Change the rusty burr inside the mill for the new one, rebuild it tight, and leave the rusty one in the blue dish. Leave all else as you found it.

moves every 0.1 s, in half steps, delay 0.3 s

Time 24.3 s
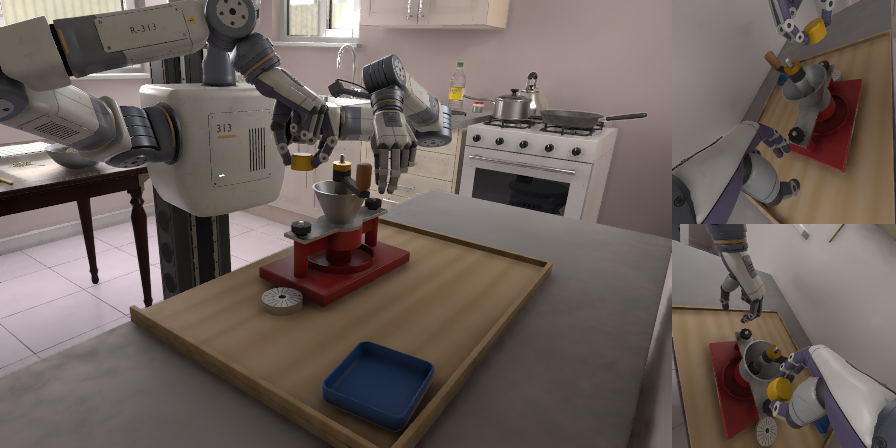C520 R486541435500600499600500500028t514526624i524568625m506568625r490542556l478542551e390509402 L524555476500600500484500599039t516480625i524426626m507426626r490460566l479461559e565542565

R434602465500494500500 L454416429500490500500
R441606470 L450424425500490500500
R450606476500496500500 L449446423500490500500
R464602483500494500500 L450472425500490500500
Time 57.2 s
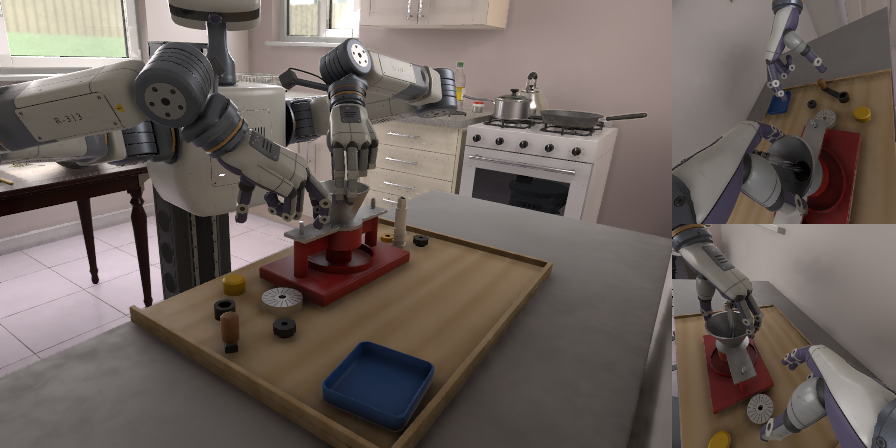C520 R482553406499593537600500503091t515494624i524599625m506600626r490540566l479540559e381527398 L504552445500600501487499599089t515504624i524399625m506401625r490460564l479461558e557519530

L500474500r500500497l501499498
L500478500r500500497l500500498
R500500500 L500488500
Lr500499497l500500498
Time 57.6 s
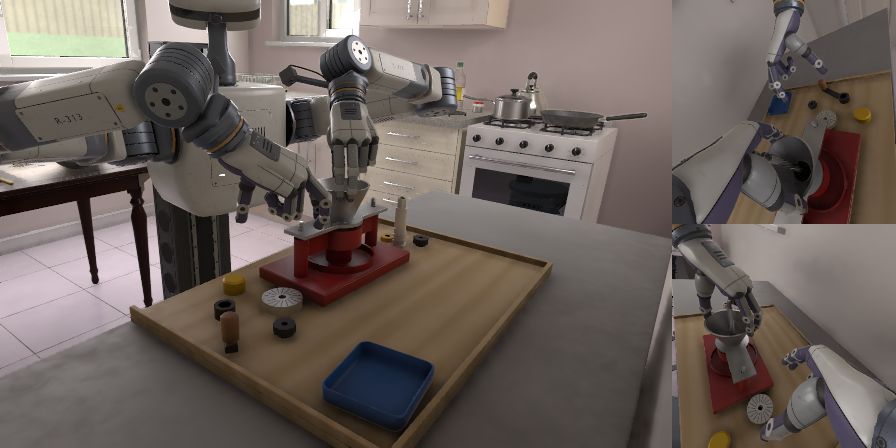C520 R483553406499593537600500503091t515494624i524599625m506600626r490540566l479540559e381527398 L504550445500600501487499599087t515504624i524401625m507402625r490460561l479460555e557518530

hold
hold
L500470500r499499499l500499499
L500438500
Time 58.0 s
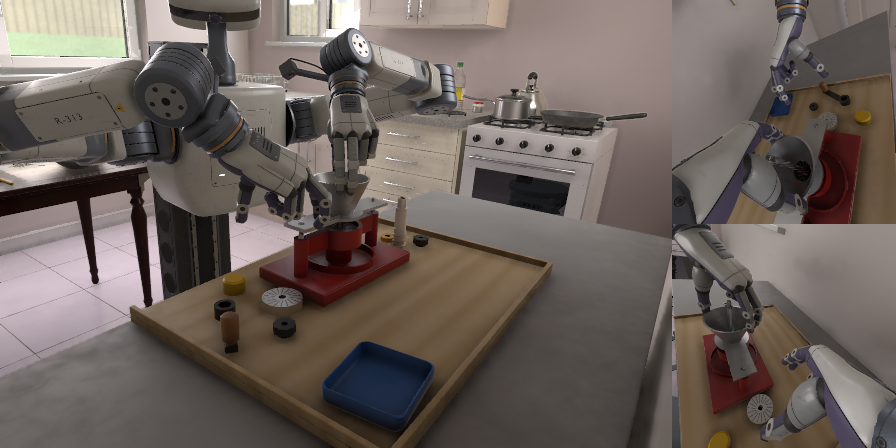C520 R483553406499593537600500503091t515494624i524599625m506600626r490540566l479540559e381527398 L504548445500600501487499599087t515504624i524401625m507402625r491460558l479460553e556517530

L500406500e484452502
L498398501r500498499l500499499e480446503
L498392501
L502398499
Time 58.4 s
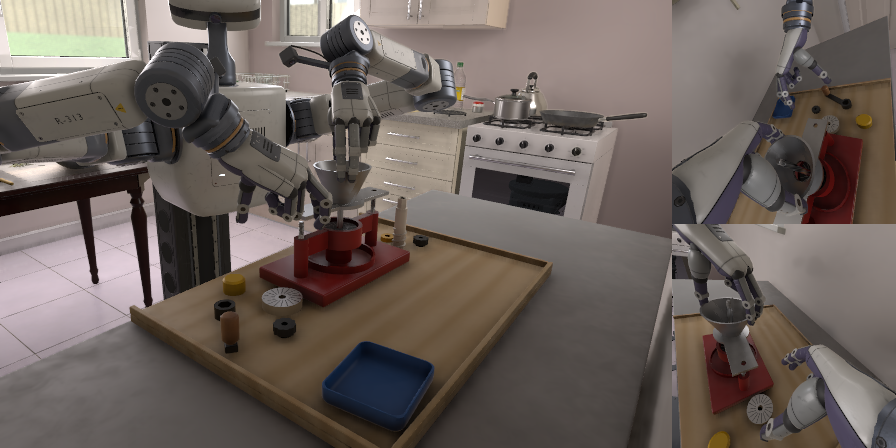C520 R483553406499593537600500503091t515494624i524599625m506600626r490540566l479540559e381527398 L504541445500600501487499599087t515504624i524401625m507402625r490459557l478459552e555515530

L514420499500504500500
L533452500500508500500
L561490500500510500500
L586520498500510500500
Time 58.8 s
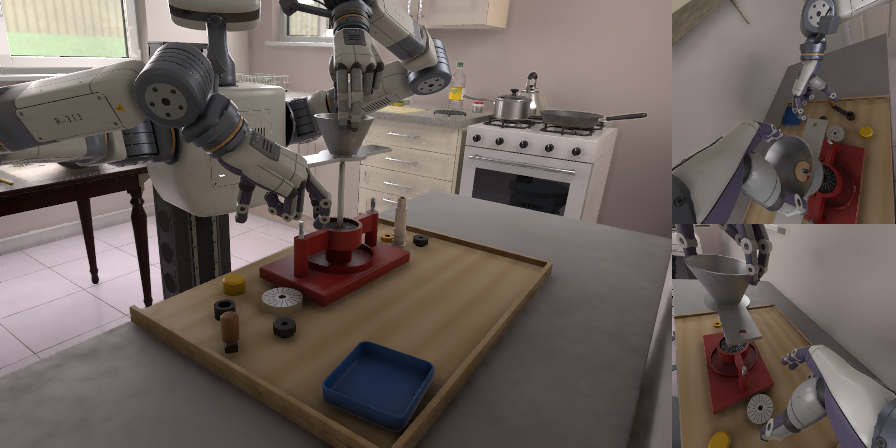C520 R482553406499593537600500503091t515494624i524599625m506600626r490540566l479540559e381527398 L504521445500600501487499599087t515504624i524401625m507402625r490457556l478458551e551505529

L596546498500510500500
R502500503 L594560499500510500500
R508498517 L587570500500510500500e530554535
R520494535 L584574500500508500500e526550536
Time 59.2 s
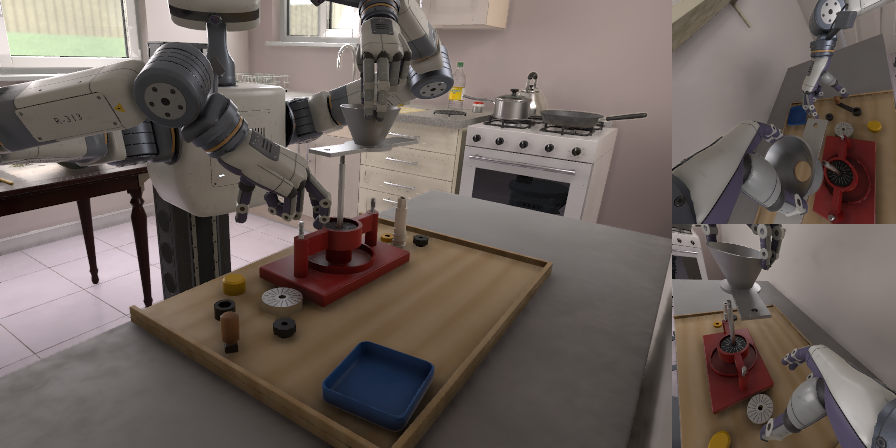C520 R483553406499593537600500503091t515494624i524599625m506600626r490540566l479540559e381527398 L517520445500600501494499600087t515504624i524401625m507402625r490457556l478458551e553507532

R534494562 L580578501500508500500
R547498582 L575582502502510499500
R554506597e543478496 L567588501502510499500
R557512601 L563592499500510500500
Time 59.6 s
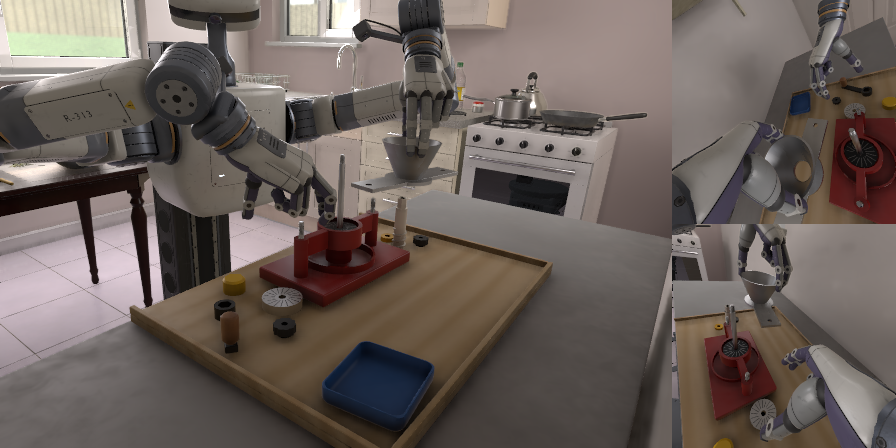C520 R485552410499593537600500503091t515494624i524599625m506600626r490540566l479540559e382527398 L534534445500600501500499600087t515504624i524401625m507402625r490457556l478458551e559518539

R555520599 L553596499500510500500
R553528596 L544598501500510500500
R543542580 L530596499501510502500
R532552559e541496500 L518586501501508502500e504538512
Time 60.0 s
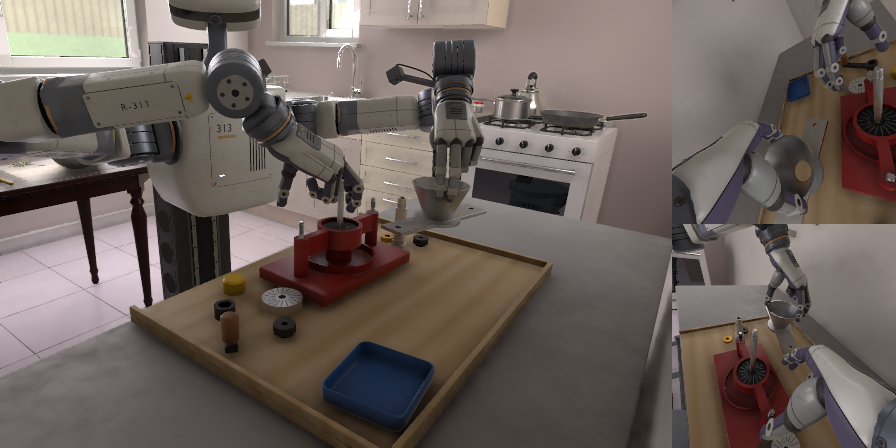C520 R496553429498593537600501503091t515494624i524599625m506600626r490540566l479540559e390523397 L548552445500600502507498600087t515504624i524401625m507402625r490457556l478458551e563529544

R518556532 L507568499
R506550511 L500546500t500481502i500510502m499509501
R498540501 Lt500494501i500503501m500503500
R499528498t500505500i499494500m500495500 Lt500501500i500499500m500499500
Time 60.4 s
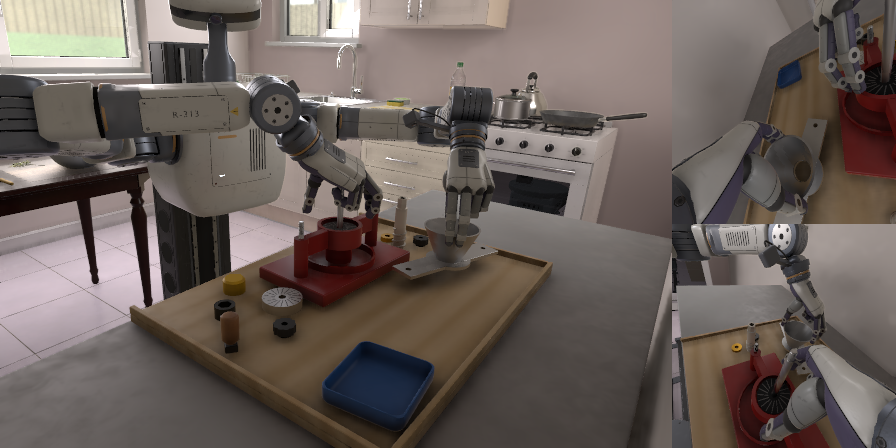C520 R504562444498593537600501503091t515494624i524599625m506600626r490540566l479540559e401522397 L553570445499600503514497599087t515504624i524401625m507402625r490457556l478458551e564540547

R500514500t500512500i499488500m500489500 L500498500t500503500i500497500m500496500
R500506500i500489500m500489500 L500498500t500504500i500496500m500495500
Rt500510500i500496500m500490500 L500496500t500506499i500495499m500492500r500502504l501502502
Rt501500500i501500500m500500499 L500492500m500494500r500501504l500501503
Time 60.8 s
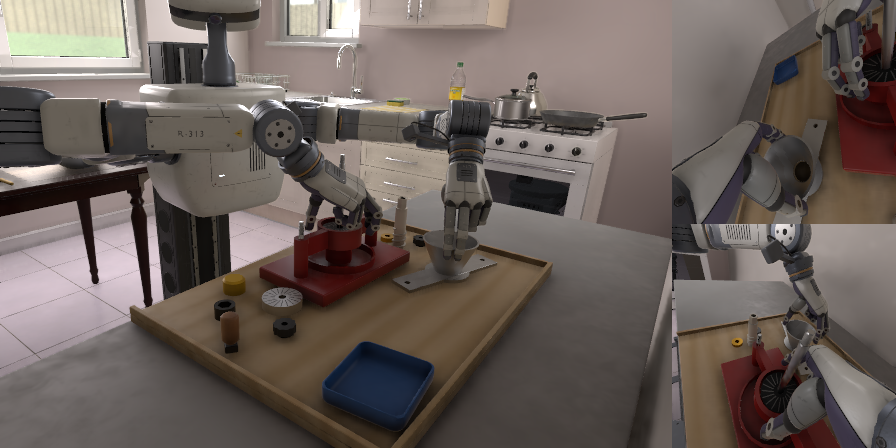C520 R504569444499593537600500503085t515497625i524596626m506597626r490540566l479540559e402524397 L553575445499600503514498599091t515506624i524399625m506401625r490457556l478458551e564542548

Rt500509500i499496500m500497499r500500499l500500499 L500480500i500499500m500497500r500502507l501502506
Rt501518500i499491500m500492499r500500497l500500497 L498466501500498500500t500495501i500506501m500506500r500501507l500502507
Rt501525499i499487500m500488499 L493448508499488506500t500483501i500512501m500512499r500501506
Rr500500497 L485436517498476514500t500484501i500514501m500511500
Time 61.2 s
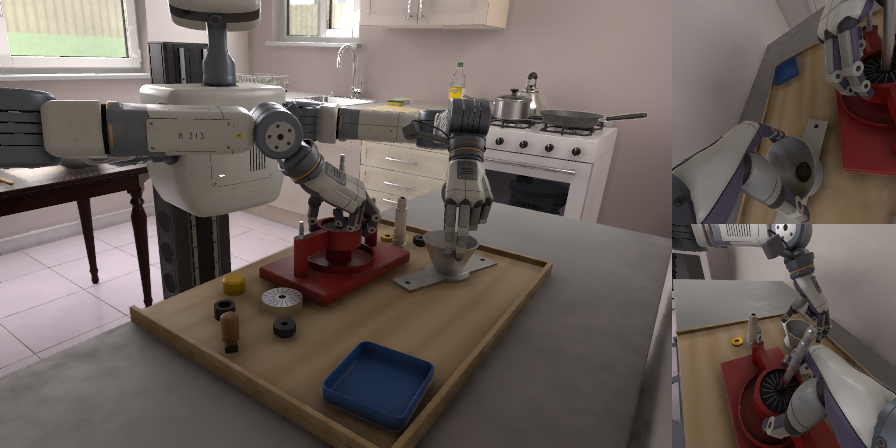C520 R504570444499593537600500503074t515501624i524591625m506591625r490540566l479540559e402525397 L553574445499600502514498599096t515512623i524394624m506394626r490459559l478459553e564542548

R500496500t501525499i499486500m500487499r500500497l501501498 L475432530496468518500t500492500i500510500m500511500
R500490500l501501498 L465440540496464518500t500495500i500504500m500505500r500500499e503472546
R500480500r500500497l501501498 L456448548496464518500t500499500i500502500m500504500r499500500
R500472500l500500498 L454460549496468518500m500502500r500500501
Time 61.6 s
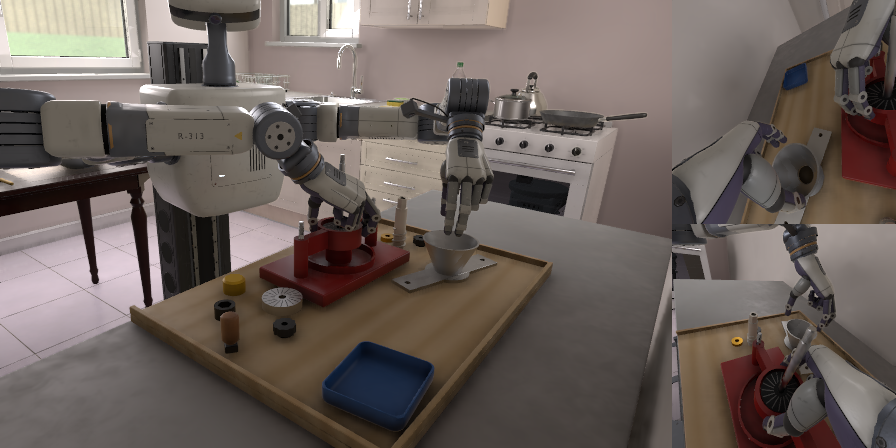C520 R504570444499593537600500503071t515503624i524590625m506590625r490540562l479540556e402525397 L551563447493600501503499600076t515497624i524407625m506405625r490460566l478461559e564538548

R500478500r500501497l500500498 L468476533497480512500r500500501
R500488500
Rr500501498l500501498 L498500501501498502500
hold
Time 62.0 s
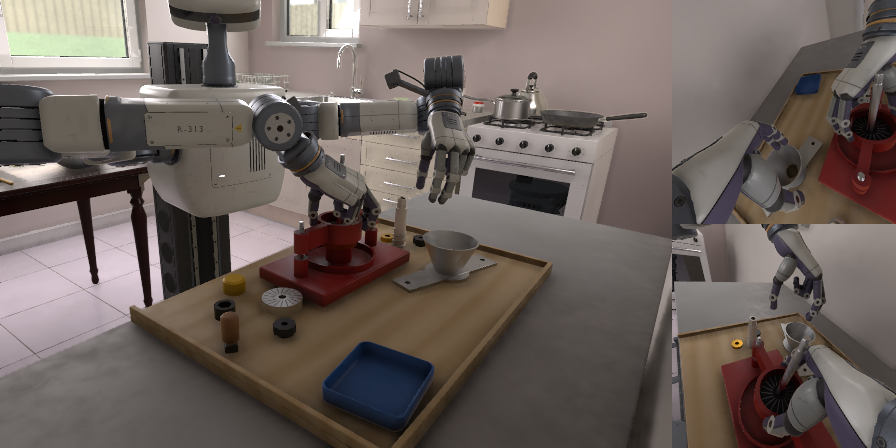C520 R504566444499593537600500503071t515503624i524589625m506589625r490540559l479541554e402524397 L542553456482598495480501598070t515495624i524410625m506410625r490460566l478461560e565534557

hold
Rr499501499
hold
hold
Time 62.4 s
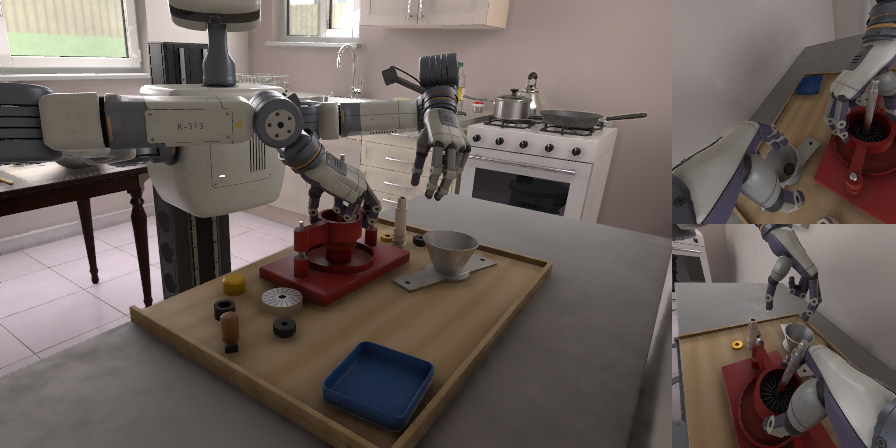C520 R504566444499593537600500503071t515503624i524589625m506589625r490541557l478541552e402523397 L542553457481598495478501598070t515495624i524410625m506411625r490460566l478461560e565534559

R500470500
R500438500e499472506
R500408500e499460508
R498402501e502456512
R500398500
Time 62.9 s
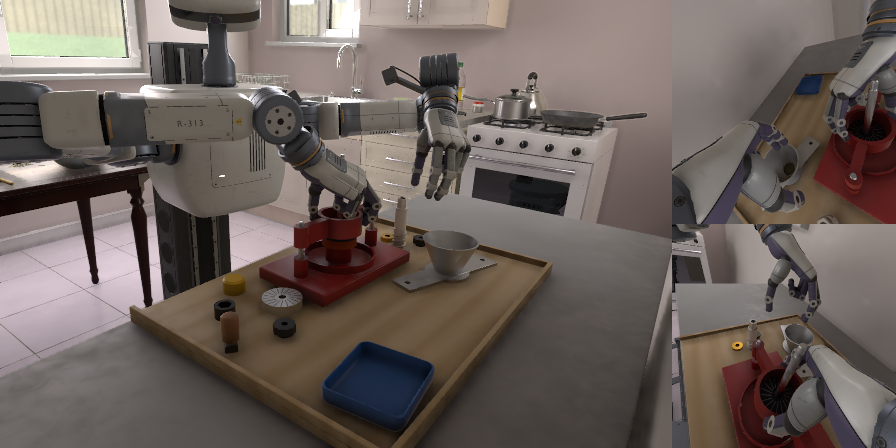C520 R504563444499593537600500503071t515503625i524589625m506589625r490542556l478542551e402523397 L542553457481598495478501598070t515495624i524410625m506411625r490460566l478461560e565534559

R500398500
R500398500
R500402500
R501410492e510464515
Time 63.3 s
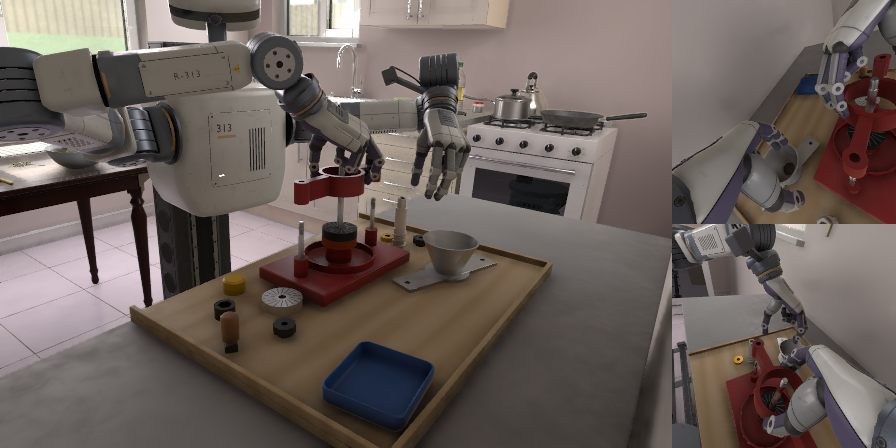C520 R504544444499593537600500503071t515503624i524589625m506589625r490542556l478542551e403515399 L542553457481598495478501598070t515495624i524410625m506411625r490460566l478461560e565534559

R501424479e508470514
R505456455e504490505
R508496433e502514493
R510538416e497532487
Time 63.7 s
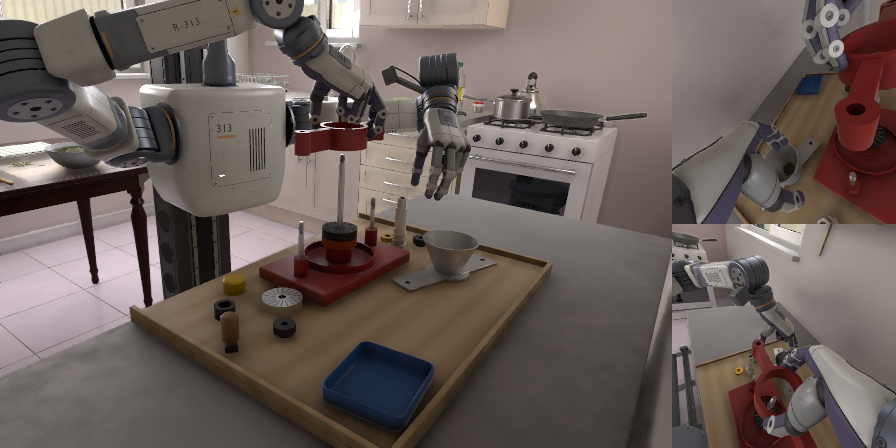C520 R504525443499593537600500503071t515503624i524589625m506589625r490542556l478542551e405508402 L542553457481598495478501598070t515495624i524410625m506411625r490460566l478461560e565533559

R510566410e494546482
R510582416e494550482
R508588423e495548484 L497498500
R507592428e494548487 L485498497501498502500
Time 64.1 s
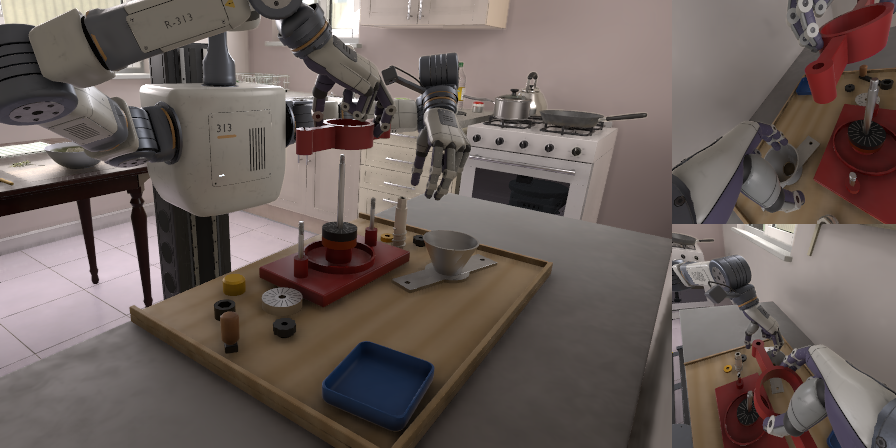C520 R506526430499593537600500503071t515503624i524589625m506589625r490542556l478542551e406509401 L542553457481598495478501598070t515495624i524410625m506411625r490460566l478461560e565533559

R508594433e496548488 L467496490500496503500
R507598435e497548490 L439498482500494503500
R506598439e503548490 L419500475498492504500
R505604445e504552492 L404506472498492504500
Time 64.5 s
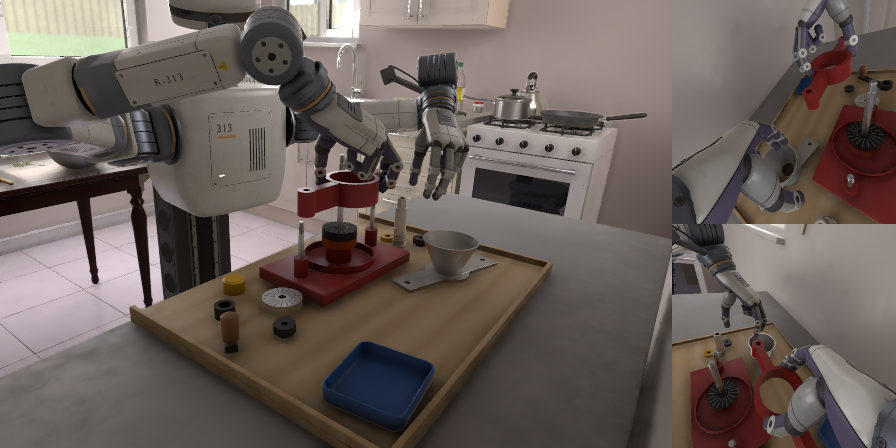C520 R507544414498593538600500503071t515503624i524589625m506589625r490542556l478542551e405519398 L540553456480598495478500597070t515495624i524410625m506411625r490460566l478461560e565533559

R506604452e503548495 L401514471498494504500
R504600463 L401524471500494503500
R503590478 L408532474501494504500
R501570489 L424544478499492506500
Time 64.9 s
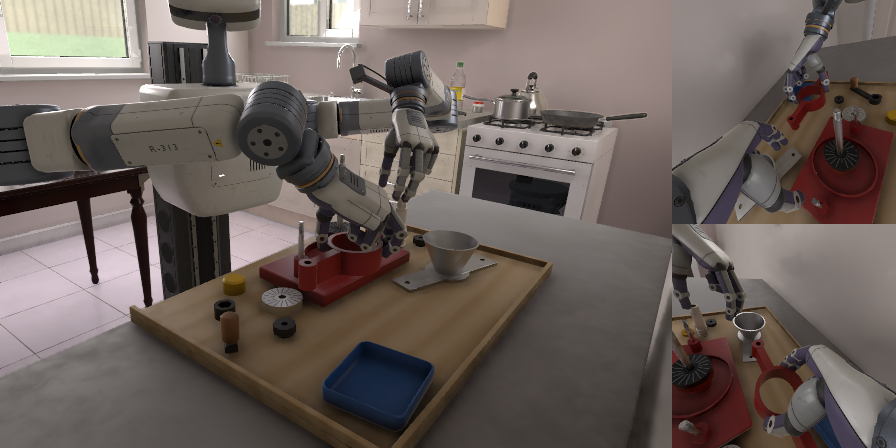C520 R509564403499593538600500503071t515503624i524589625m506589625r490542556l478542551e405529396 L524553451478597493473501596070t515495624i524410625m506411625r490460566l478461560e564531551

R500548497t501519499i499490500m500491499 L446554484498494504500
R500520500t500507500i500497500m500497500 L472552494
Rt500499500i500501500m500501500 L490544500e500514497
R500496500500502500500t500497500i500503500m500503500 L498534501e502514503
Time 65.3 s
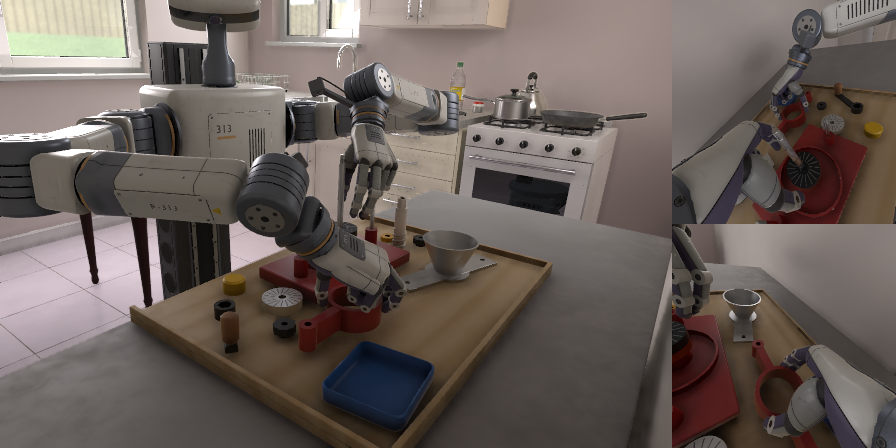C520 R509581398499593538600500503071t515503624i524589625m506589625r490542556l478542551e406538395 L507561446476597492468500595070t515495624i524410625m506411625r490460566l478461560e562531539

Rt500495500i500505500m500505500 L500524500t500494500i500506500m500506500e501510502
R500496500t501491500i500510500m500510500r500500503l500499502 L500514500t500488500i500512500m500512500
R500494500t501494500i500508500m500508500r500499504l501498506 Li500512500m500512500
R500480500r500498507 Lt500499500i499500500m500499500r500500499
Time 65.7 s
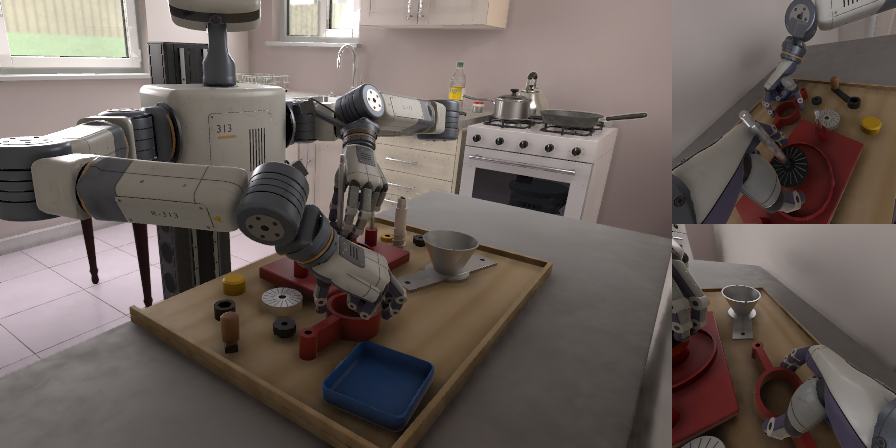C520 R509583398499593537600500502076t514500624i524591625m506591625r490542556l478542551e406539395 L505569445475597491468500595070t515495624i524410625m506411625r490460566l478461560e562535537

R497462502t500506500i500493500m500494500r500499507l501499506 L501500502t500493500i499501500m500500499r500500498l501499498
R489434509497506500500t500505501i500498500m500499500r500499505e478464502 Lt501484498i499506499m500504498r500500497
R475414517493512501500t500510502i499496501m500495500r500500501l500500501e464446503 Lt501479497i499509499m500508498r500500497l501499497
R457408526490514500500t500504500i500496500m500495500r500500501l500500501 L500500500t501482497i499510499r500500497
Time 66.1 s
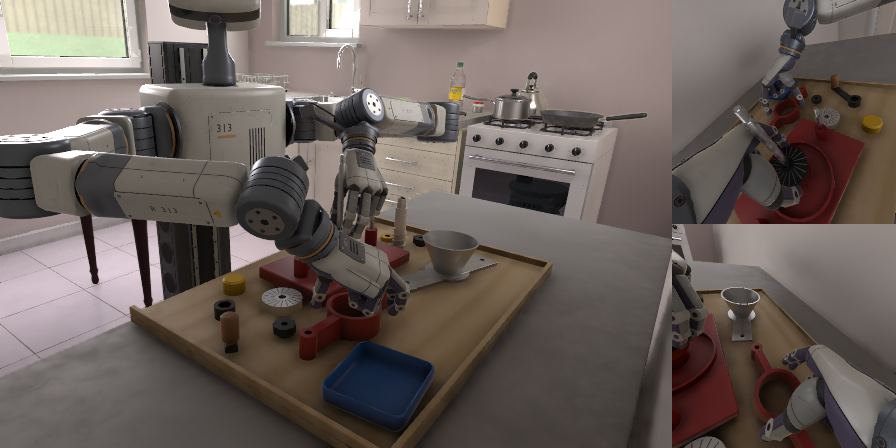C520 R509580398499593538600500502092t515493624i524600625m506600625r490540562l479539557e406538395 L505570445475597491468500595056t515489624i524417626m506418626r490460566l478461560e562536537

R439414536491514502500t500501499i500496500m500495500 L500498500500498500500t501478496i499515499m499513498r500500497l500500498
R428424542493514501500m500495500 L500496500r500500497l500500498
R427438543493514501500t500501499i500498499 L500490500r500500497l500500498
R436458538491514502500t500501500i500501500m500499500 L500480500m500512498l500499498
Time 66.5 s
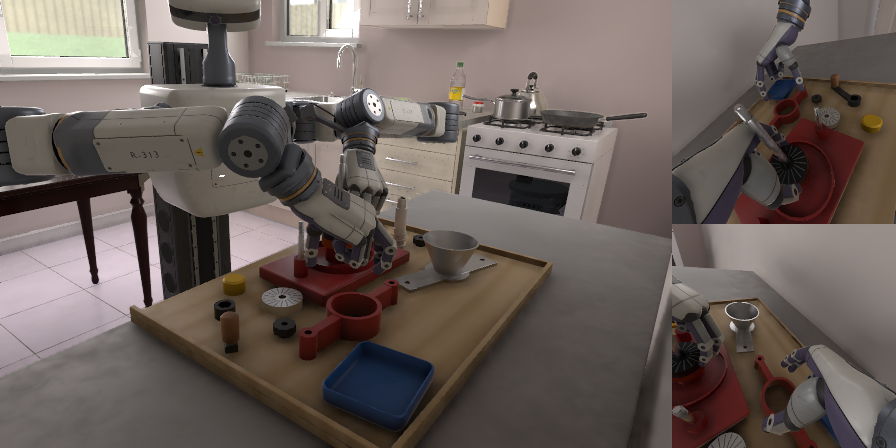C520 R504564402502594533600500495076t515502626i524593626m506593625r490540565l479539559e400530396 L505570445475597491468500595052t516485624i523417625m506418625r490460562l479460556e562536537

R451474531491514502500t500511500i500496500m500495499r500500499l500500498e447480514 L500474500r500499497l500499498
R472488520496510501500t500501500i500499500m500499500r500500501l500500499 L500480500
Rt500509500i500494500m500496499r500500499 L500488500r500499498l500499498
Rt500498500i500499500m500502500r500500501
